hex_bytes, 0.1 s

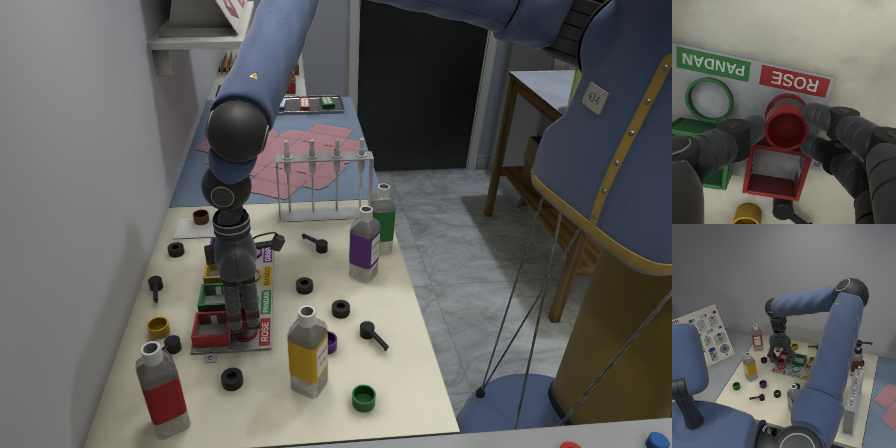R -168 653 692, 0 100 -2, 23 -2 -97, 29, tips 0 -26 176, 15 25 178, -15 26 178. Base. Camera 710, 0 55 83, 100 0 0

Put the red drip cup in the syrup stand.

8048068447FE80B800E78800800800800800800800800800800800800
